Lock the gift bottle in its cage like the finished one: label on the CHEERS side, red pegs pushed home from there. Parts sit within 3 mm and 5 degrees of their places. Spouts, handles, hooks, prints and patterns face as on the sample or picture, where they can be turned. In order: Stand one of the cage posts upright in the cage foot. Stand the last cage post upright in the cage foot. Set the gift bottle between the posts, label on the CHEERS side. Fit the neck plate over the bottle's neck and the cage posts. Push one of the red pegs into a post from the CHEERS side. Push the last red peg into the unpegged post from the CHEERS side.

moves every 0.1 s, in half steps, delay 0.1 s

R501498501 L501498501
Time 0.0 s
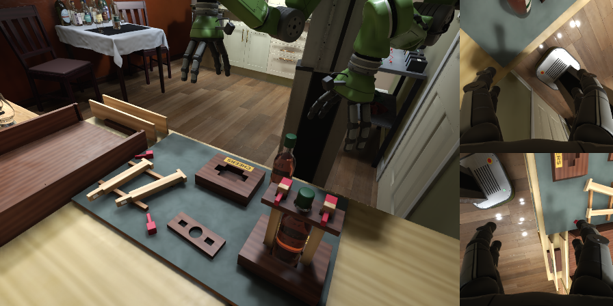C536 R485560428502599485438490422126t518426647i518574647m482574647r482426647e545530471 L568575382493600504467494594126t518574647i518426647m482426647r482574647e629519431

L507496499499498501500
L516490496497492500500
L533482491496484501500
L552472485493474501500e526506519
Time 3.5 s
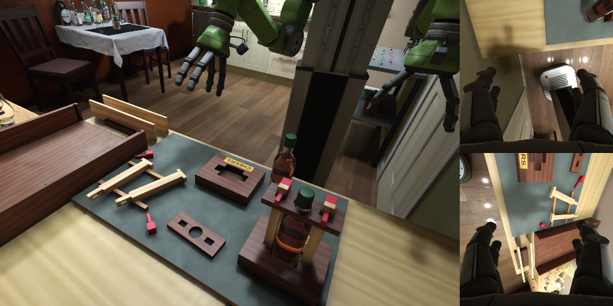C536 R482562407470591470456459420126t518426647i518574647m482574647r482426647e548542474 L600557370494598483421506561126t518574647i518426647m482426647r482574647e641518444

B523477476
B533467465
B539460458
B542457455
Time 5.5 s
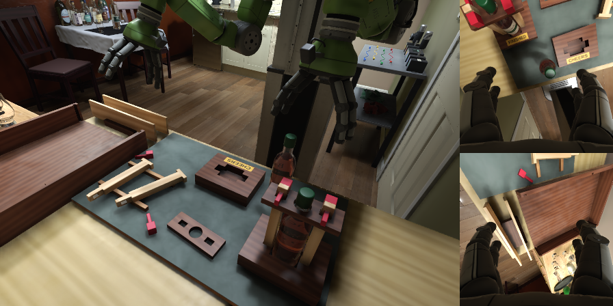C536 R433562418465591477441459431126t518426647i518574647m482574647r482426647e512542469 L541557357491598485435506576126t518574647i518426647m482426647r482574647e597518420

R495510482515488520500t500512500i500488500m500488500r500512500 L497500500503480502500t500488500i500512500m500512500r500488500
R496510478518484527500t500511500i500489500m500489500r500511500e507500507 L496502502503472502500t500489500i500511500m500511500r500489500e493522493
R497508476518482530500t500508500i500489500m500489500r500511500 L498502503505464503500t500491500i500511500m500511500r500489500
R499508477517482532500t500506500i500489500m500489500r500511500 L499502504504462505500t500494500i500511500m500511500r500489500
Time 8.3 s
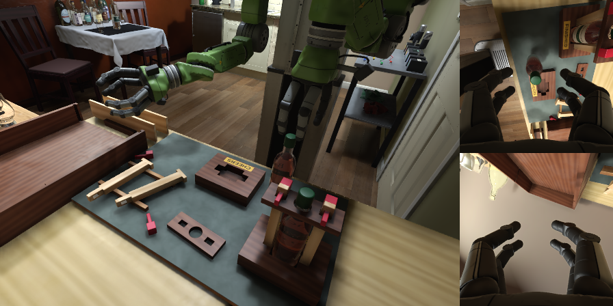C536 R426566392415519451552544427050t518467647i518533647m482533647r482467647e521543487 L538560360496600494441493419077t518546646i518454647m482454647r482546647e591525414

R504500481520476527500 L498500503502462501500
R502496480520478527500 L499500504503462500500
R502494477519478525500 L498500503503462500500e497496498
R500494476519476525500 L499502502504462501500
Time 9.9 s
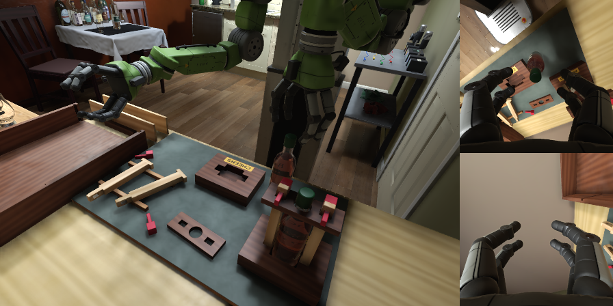C536 R421558370451510413517599502050t518467647i518533647m482533647r482467647e514547471 L536562361499600500546500411077t518546646i518454647m482454647r482546647e589522413

R473484486528484522500 L500500503500492500500
R474484489529484521500
R475490490531486522500
R475492494531486522500
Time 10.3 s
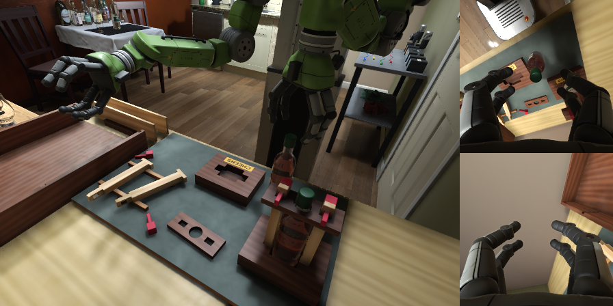C536 R416556366459520411499597523050t518467647i518533647m482533647r482467647e506546465 L535562361499600500553500415077t518546646i518454647m482454647r482546647e589523412

R477496494532486520500
R479500495535486517500
R481502496535488517500
R483508500535486517500
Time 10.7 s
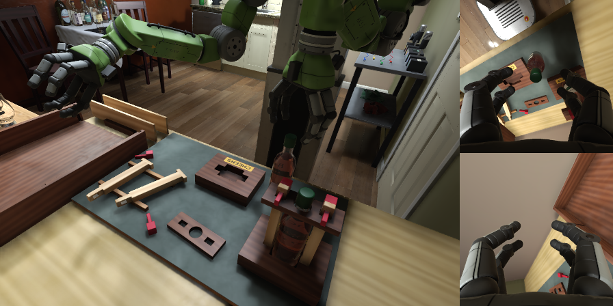C536 R411556365464535413481588543050t518467647i518533647m482533647r482467647e498544460 L536562362499600500553500415077t518546646i518454647m482454647r482546647e589523412

R487512501534486514500
R490514503534486514500
R495520504535486513500
R498522503535484513500
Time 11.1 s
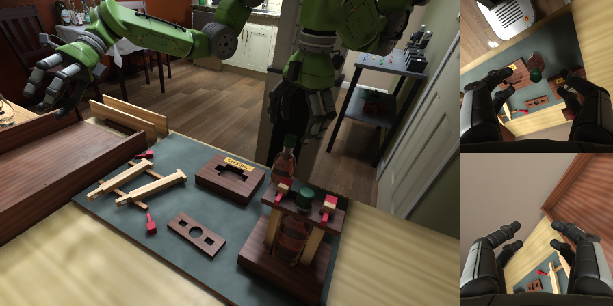C536 R407559365468552421467572561050t518467647i518533647m482533647r482467647e491542456 L535562361500600500553500415077t518546646i518454647m482454647r482546647e589523412

R501526506536484511500
R504528508536482511500
R506530509535482510500
R508530510533482509500
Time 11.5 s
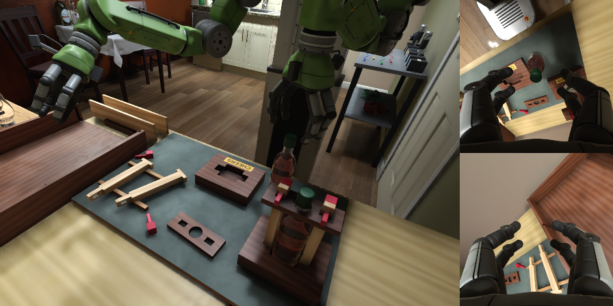C536 R407565366471568433454552572050t518467647i518533647m482533647r482467647e487540452 L536562361500600500553500415077t518546646i518454647m482454647r482546647e589523412

R509530511534480507500
R512530514534480507500
R514532515535480505500
R516532516535480505500
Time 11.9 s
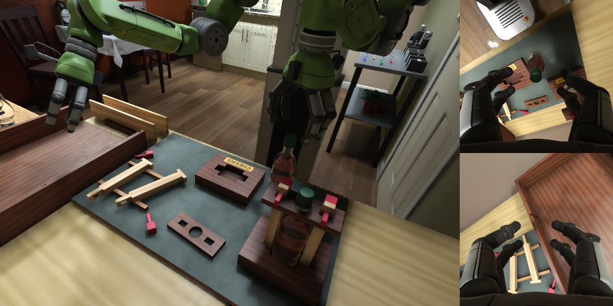C536 R409572369475581447441531575050t518467647i518533647m482533647r482467647e484538448 L535562362500600500553500415077t518546646i518454647m482454647r482546647e589523413

R516530516534478504500
R516528519534478504500
R517526522534478504500
R515522520532478503500
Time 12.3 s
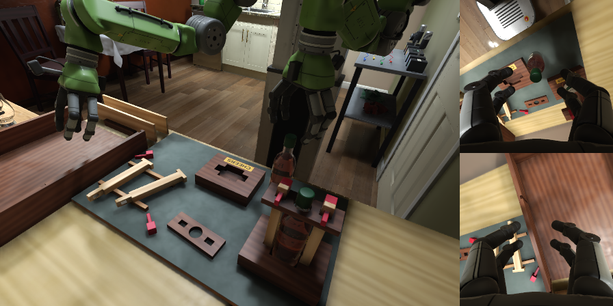C536 R411579373479591465429511570050t518467647i518533647m482533647r482467647e482536444 L536562361500600500553500415077t518546646i518454647m482454647r482546647e589523413

R513516516528482502500
R511510512519486501500
R507504507510492500500
hold
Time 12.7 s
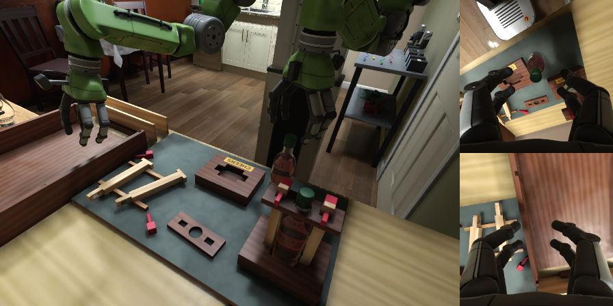C536 R414583376481596480420497560050t518467647i518533647m482533647r482467647e481535441 L536562361500600500553500415077t518546646i518454647m482454647r482546647e589523413

R502498501
hold
R504498501
R515502493504500498500
R527506482510500492500
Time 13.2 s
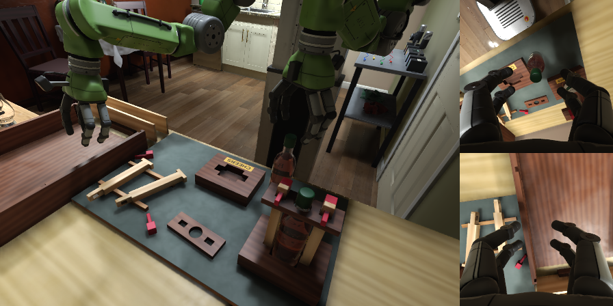C536 R414584377482597482420496559050t518467647i518533647m482533647r482467647e481535441 L536562362500600500553500415077t518546646i518454647m482454647r482546647e589523413

R547508467518502485500
R564512454524502480500
R572518450527500475500
R569526454528500474500
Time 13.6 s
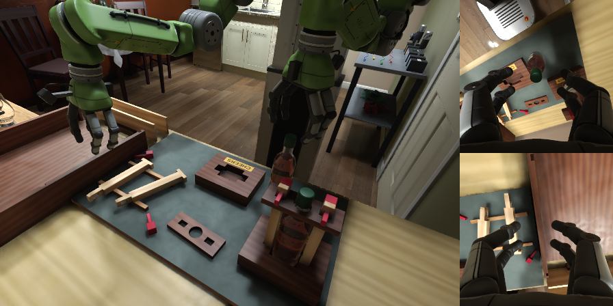C536 R423586371490599493420496559050t518467647i518533647m482533647r482467647e479531433 L535562362500600500553500415077t518546646i518454647m482454647r482546647e589523413

R554534469525500478500
R536538484520502482500
R520532497511502488500
R509520501503500495500
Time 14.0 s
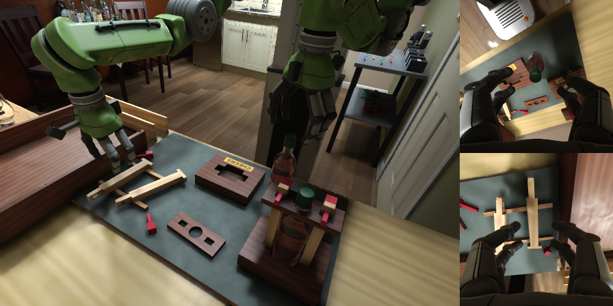C536 R435593364506599512420498559050t518467647i518533647m482533647r482467647e475522420 L536562361500600500553500415077t518546646i518454647m482454647r482546647e589523413

R504510505
hold
hold
hold
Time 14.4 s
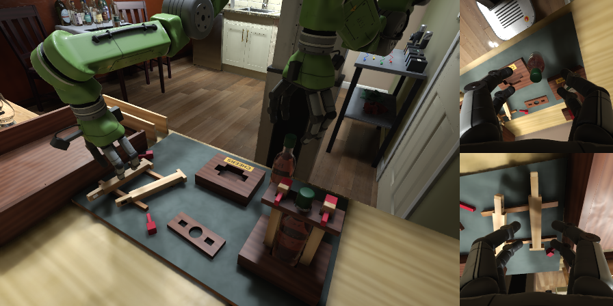C536 R436596364509599513419499559050t518467647i518533647m482533647r482467647e474521418 L536562362500600500553500415077t518546646i518454647m482454647r482546647e589523413

hold
hold
R502506504t500505500i500495500m500495500r500505500
R504516505
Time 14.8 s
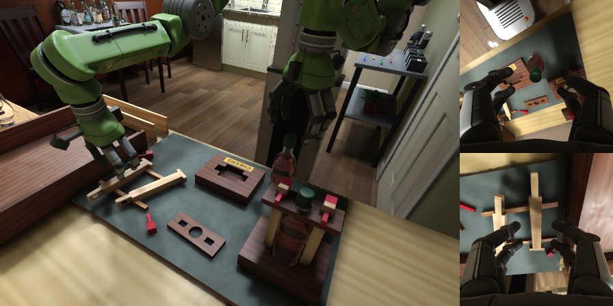C536 R436596364509599513419499559050t518467647i518533647m482533647r482467647e474521418 L536562361500600500553500415077t518546646i518454647m482454647r482546647e589523413

R505528506t500506500i500495500m500495500r500505500
R505536506t500506500i500495500m500495500r500505500
R505538506t500506500i500495500m500495500r500505500
R505532506t500506500i500495500m500495500r500505500
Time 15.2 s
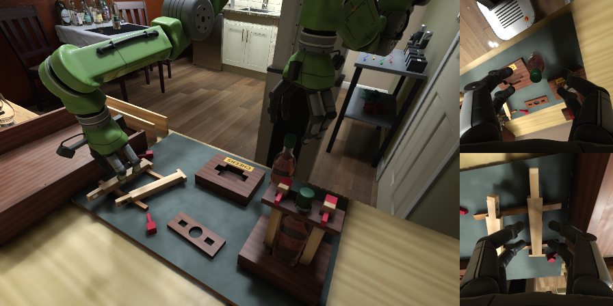C536 R436603365509599513420499559036t518475647i518527647m482526647r482473647e474522418 L536562362500600500553500415077t518546646i518454647m482454647r482546647e589523413

R504520505t500506500i500495500m500495500r500505500
R504512505t500506500i500495500m500495500r500505500
Rt500506500i500495500m500495500r500505500
Rt500506500i500495500m500495500r500505500
